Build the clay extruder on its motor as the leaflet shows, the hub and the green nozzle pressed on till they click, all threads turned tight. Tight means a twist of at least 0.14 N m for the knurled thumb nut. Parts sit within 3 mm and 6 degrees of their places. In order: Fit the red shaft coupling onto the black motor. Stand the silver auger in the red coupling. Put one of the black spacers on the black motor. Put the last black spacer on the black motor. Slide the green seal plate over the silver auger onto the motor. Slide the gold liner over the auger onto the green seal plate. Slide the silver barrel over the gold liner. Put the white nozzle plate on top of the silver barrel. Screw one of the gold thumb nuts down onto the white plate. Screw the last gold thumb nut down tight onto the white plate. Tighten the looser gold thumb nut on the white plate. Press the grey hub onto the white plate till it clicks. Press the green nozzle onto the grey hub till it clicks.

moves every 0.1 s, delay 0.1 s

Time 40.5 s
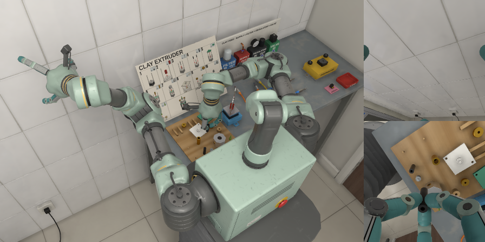C551 R534763461499600500547500588006t500488645i508505645m490506645e597713489 L402674433431535563568502573142t500582647i571459647m429459647e473707426

R533463537500501499500
R533463537m514490490
R532463537500502499500
R533463537
R533464537
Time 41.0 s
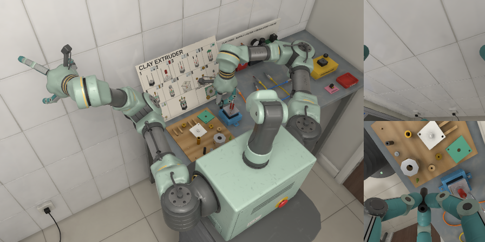C551 R546748477500600500549500587006t500488645i508505645m490505645e613702488 L402674433431535563568502573142t500582647i571459647m429459647e473708426

R534469537501501500500
R532487536
R529508532
R519529521
R509539510
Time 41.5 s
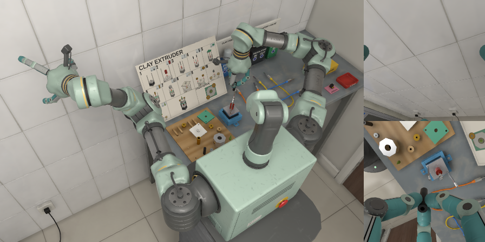C551 R560742494500600500550500587006t500488645i508505645m490505645e627695483 L403674433431535563568502573142t500582647i571459647m429459647e473708426

R502535501
R499524498
R499511497
hold
hold
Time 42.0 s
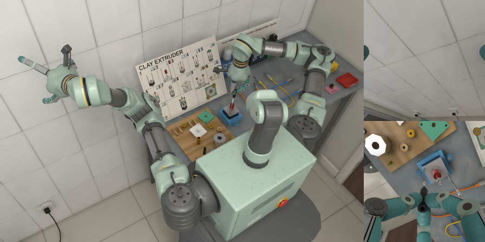C551 R561755495500600500550500587006t500488645i508505645m490505645e630701483 L402674433431535563568502573142t500582647i571459647m429459647e473708426

hold
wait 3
R499498499
R498498498
hold
hold
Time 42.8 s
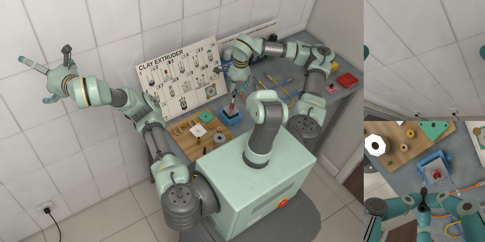C551 R561755495500600500550500587006t500488645i508505645m490505645e630702483 L402674433431535563568502573142t500582647i571459647m429459647e473708426

hold
R500499499
R499501500498500500500
R499503501495500499500
R499504501
R499504500
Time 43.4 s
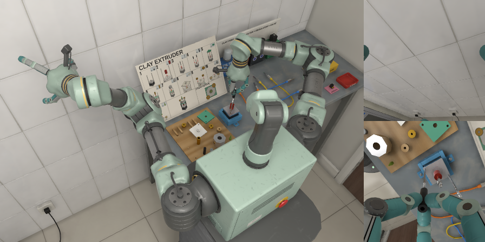C551 R561756496501600497550503587006t500488645i508505645m490505645e629702483 L403674433431535563568502573142t500582647i571459647m429459647e473708426

R499504499
R500504498500500500500
R500503498
R500503498
R499502498
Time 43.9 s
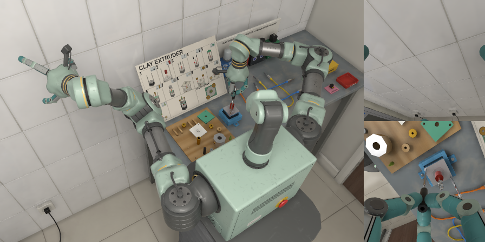C551 R561758496501600495550503587006t500488645i508505645m490505645e629703483 L402674433431535563568502573142t500582647i571459647m429459647e473708426

hold
hold
hold
R500507499
R500516499
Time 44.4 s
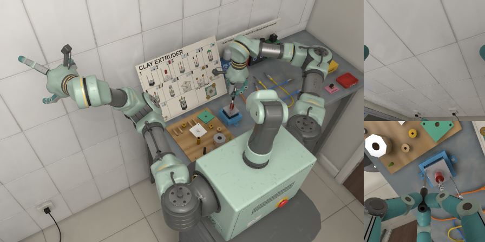C551 R560759496501600496550503587006t500488645i508505645m490505645e628704483 L402674433431535563568502573142t500582647i571459647m429459647e473708426

R500526498t500512494i486491491m514490491
R500530498e498520500
R500533498
R500534499
R500534498
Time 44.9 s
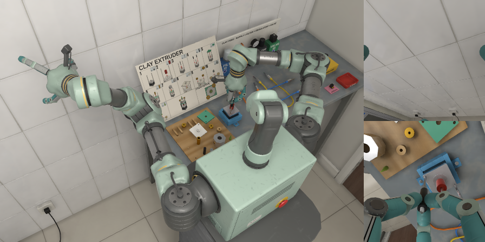C551 R561773496501600495550503587006t500488645i508504645m490505645e629711483 L402674433431535563568502573142t500582647i571459647m429459647e473708426

R500532498
R500526498
R499519499t500510495i490494493m511493493
R499511499t500503498i496498498m504497498
R500506499t500499500i501500500m499500500
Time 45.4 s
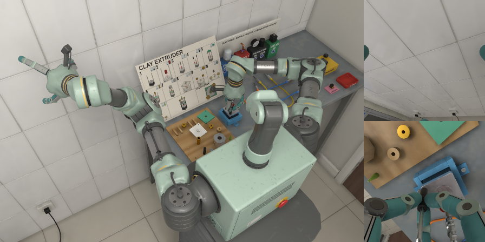C551 R561784496501600495550503587006t500488645i508504645m490505645e628716482 L402674433431535563568502573142t500582647i571459647m429459647e473708426

Rt500498500i502501500m498501500
Rt500498500i502501500m498501500
hold
Rt500499500
R499498498t500499500i503502500m499501500
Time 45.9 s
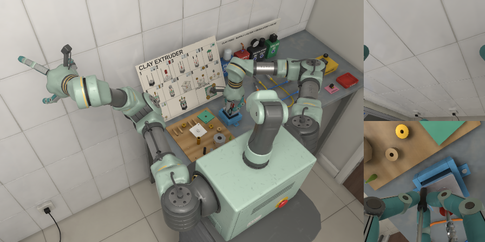C551 R561785496501600496550503587012t500485646i511506645m487506645e628717482 L402674433431535563568502573142t500582647i571459647m429459647e473708426

R499497498t500498501i504503501m498502501
R499489499
R500479500
R500463500t500499500i502501501
R499451499t500497500i503502501m497502501
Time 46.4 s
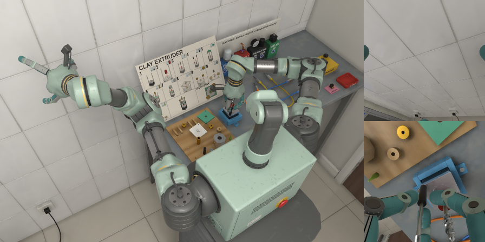C551 R561781496501600496550503587018t500483646i514508646m485508646e628716482 L402674433431535563568502573142t500582647i571459647m429459647e473708426

R496441497500501500500
R493440492
R484450479500503500500m499501500
R475463466501506500500
R467481454501508499500
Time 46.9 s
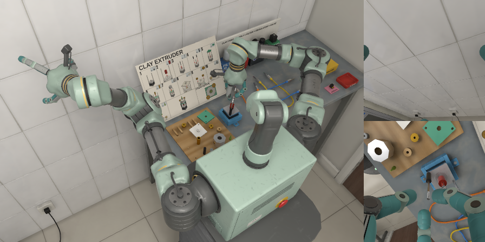C551 R557758492500600496552503585024t500480646i517510647m483510647e627705484 L403674433431535563568502573142t500582647i571459647m429459647e473708426

R464494449501509499500
R464504447501510500500
R464507448501511500500e454520511
R465510448501511500500e449522509
R465513448501510500500
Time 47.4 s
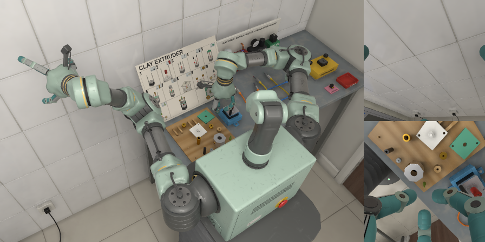C551 R543757470501600498564501577024t500480646i517510647m483510647e611707488 L402674433431535563568502573142t500582647i571459647m429459647e473708426

R467521451502509501500
R470531456501508501500
R478543467501506500500
R486551479500504500500
R495554490
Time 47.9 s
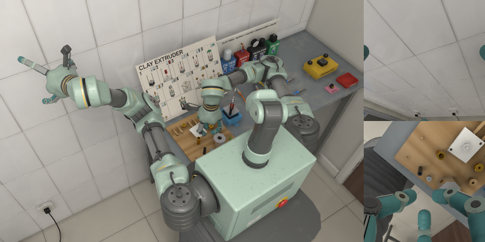C551 R530773450501600500573499568024t500480646i517510647m483510647e588722487 L402674433431535563568502573142t500582647i571459647m429459647e473708426

R499551496
R501539499
R501526499e505519495
R500512499e503512497
hold
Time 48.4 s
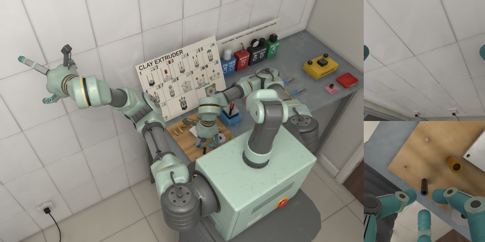C551 R530789450500600500574500568024t500480646i517510647m483510647e589732485 L402674433431535563568502573142t500582647i571459647m429459647e473707426

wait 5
R501499499
hold
hold
hold
R501504499500505500500
R501510499500509500500
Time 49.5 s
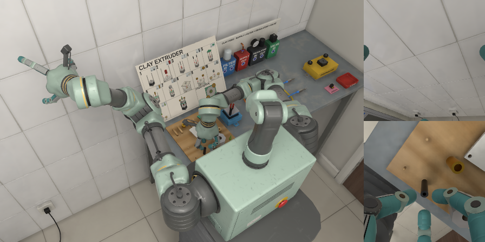C551 R530790450500600500574500567024t500480646i517510647m483510647e590734485 L402674433431535563568502573142t500582647i571459647m429459647e473708426

R500516499500509500500
R500517499t500504500i496498500m504498500
R500514499t500505500i495497500m505497500
R500510499t500505500
Rt500505500i496497500m505497500
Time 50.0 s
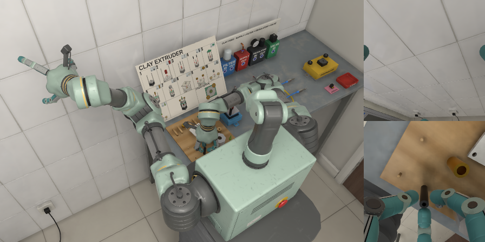C551 R530797450500600500579500561015t500485646i513508647m487508647e591738483 L402674433431535563568502573142t500582647i571459647m429459647e473708426

R500501499t500503499i495497498m505497498
Rt500502500i498499500m502499500
Rt500505498i493496497m506496497
Rt500510495i487493492m513493492
Rt500514492i481489487m519489487
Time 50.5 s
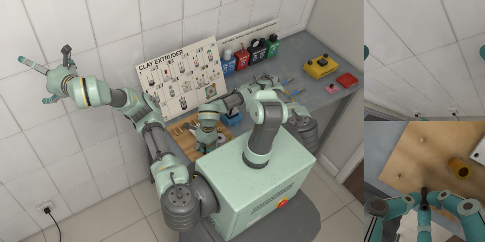C551 R530797450500600500579500561008t500488646i510506647m490506646e591739483 L402674433431535563568502573142t500582647i571459647m429459647e473708426

Rm518490488
hold
R500498499m517491489
R500497499
R500494499
R501490499
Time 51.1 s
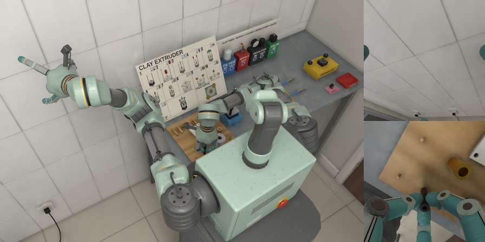C551 R530797450500600500579500561006t500489645i510505646m490505646e591739483 L402674433431535563568502573142t500582647i571459647m429459647e473708426

R501479500
R503467503
R508456511500501500500
R514450521
R521451530500502500500e530466508
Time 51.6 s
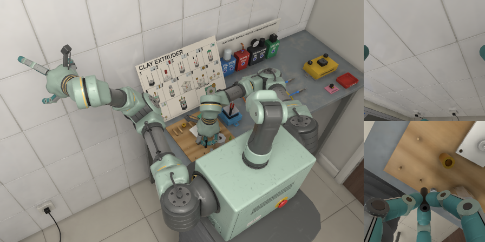C551 R531785452500600500580500560006t500489645i510505646m490505646e591732485 L402674433431535563568502573142t500582647i571459647m429459647e473708426

R524454536500502500500
R527458539500503500500
R527460542500503500500m517492489
R528461542500503500500
R528462542501503499500
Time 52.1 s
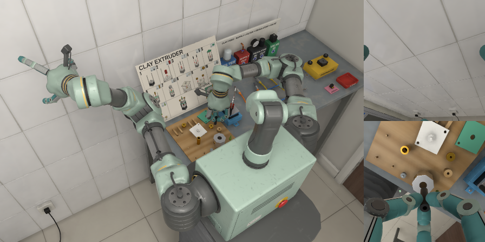C551 R541766470499600500582501557006t500489645i510505646m491505645e607717488 L402674433431535563568502573142t500582647i571459647m429459647e473707426

R528462542501503499500
R527462542500504499500
R527461542500504500500
R527461542
R528462543501503500500
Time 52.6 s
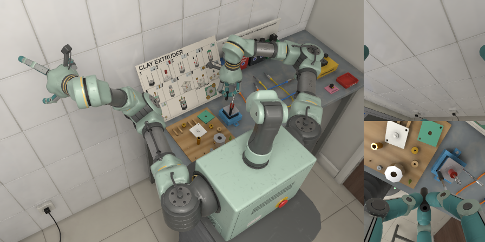C551 R553749490500600500585500553006t500489645i510505646m491505645e621703486 L402674433431535563568502573142t500582647i571459647m429459647e473708426

R528468543
R527485542500502500500
R525506538500502499500
R517527526
R509539512
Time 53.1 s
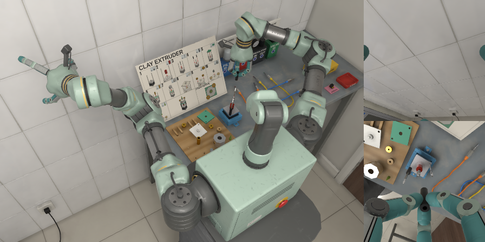C551 R564742509500600499587501550006t500489645i510505646m491505645e628696483 L402674433431535563568502573142t500582647i571459647m429459647e473708426

R502536502501500500500
R499525498e500518501
R499511498e498511502
Rm517493490
hold
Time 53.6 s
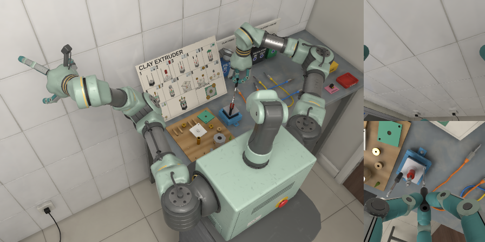C551 R565755511500600500587500550006t500489645i510505646m491505645e629703483 L402674433431535563568502573142t500582647i571459647m429459647e473707426

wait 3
R499498498
hold
hold
R498499498501500500500
R498501497503500499500
R498503497
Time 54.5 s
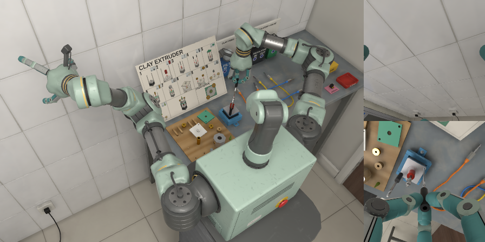C551 R565755511500600500587500550006t500489645i510505646m491506646e629703483 L402674433431535563568502573142t500582647i571459647m429459647e473708426

R499504497
R499504498
R500504498
R500504498
R500504498
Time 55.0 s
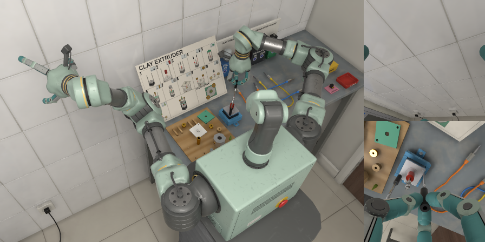C551 R565757511501600502587498550006t500489645i510505646m491506646e629704483 L402674433431535563568502573142t500582647i571459647m429459647e473708426

hold
R499501498
hold
hold
hold
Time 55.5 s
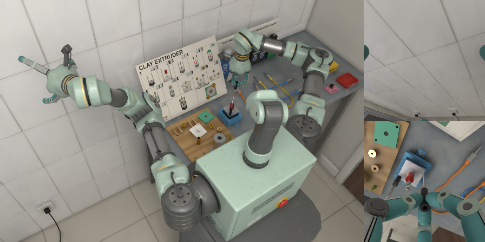C551 R565759511501600502587498550006t500489645i510505646m491506646e629705483 L402674433431535563568502573142t500582647i571459647m429459647e473708426

R500507498t500512494i481491488m517492490
R500516498
R500526498
R500530499
R500533499
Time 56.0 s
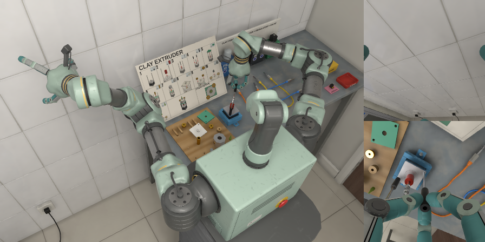C551 R565765511501600502587498550006t500490645i509506646m491506646e630709483 L402674433431535563568502573142t500582647i571459647m429459647e473708426

R499533498
R499533498501500500500
R499532498
R500527498
R500519498t500509495i486492491m514494492
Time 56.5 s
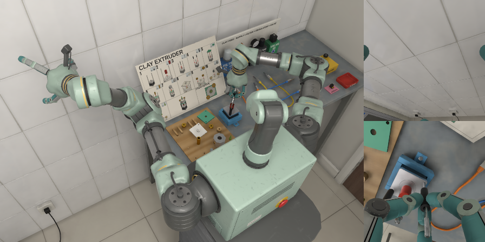C551 R565779511501600503587498550006t500490645i509506646m490506646e629715482 L402674433431535563568502573142t500582647i571459647m429459647e473707426

R500511499t500503499i495497498m505498498
R499505499t500499500i501500500m499500500
Rt500498500i501501500m498501500
Rt500497499i502502499m497501499
Rt500497500i503502500m497502500
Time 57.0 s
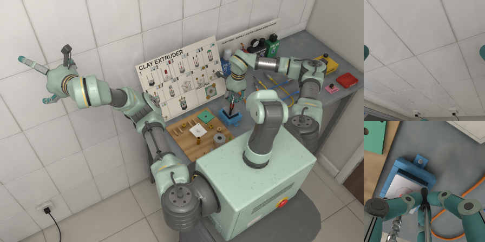C551 R565785511501600503587498550010t500488646i511507647m489507646e629718482 L402674433431535563568502573142t500582647i571459647m429459647e473707426

Ri502501500m498501500
Rt500498500i502501500m498501500
R500497498t500498500i502501500
R500488498t500498501m499501500
R500476498t500498501
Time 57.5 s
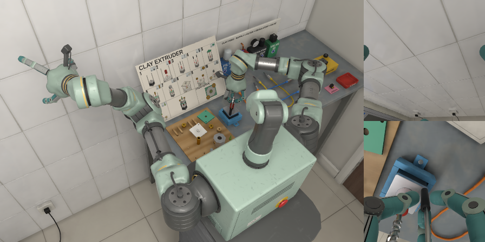C551 R565785511501600503587498550017t500484645i514509646m486508646e629718482 L402674433431535563568502573142t500582647i571459647m429459647e473708426

R499458497m499500501
R496448496500499500500t500495500i504502500m495502500
R482449492500494500500t500487500i512506500m488506500
R468461489499489500500t500479500i518510500m482510500
R455485486499483499500i516509500m484509500
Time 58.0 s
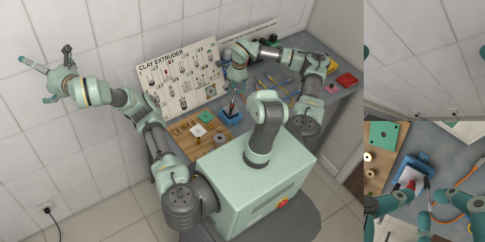C551 R562767509500600503585498553034t500474646i522513646m478512646e629710483 L403674433431535563568502573142t500582647i571459647m429459647e473707426

R452507487498480499500t500490500m490506500
R453525487498478500500
R458534488498478500500
R465543489499479501500e465528505
R472550491500482501500
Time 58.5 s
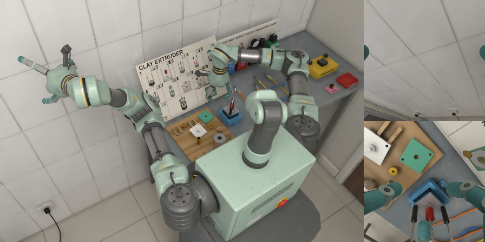C551 R540776503501600500562499578064t500460647i535520646m465520646e609713488 L402674433431535563568502573142t500582647i571459647m429459647e473708426

R481555493500488501500
R490554496
R497544498
R499530499
R500515499
